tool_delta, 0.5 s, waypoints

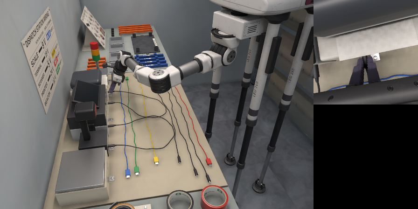R -288 781 1271, -43 90 -7, -16 0 99, 10. Base. Camera 1649, -1 57 82, 100 2 0

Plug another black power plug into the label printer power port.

R499500499499500501513 B500500500
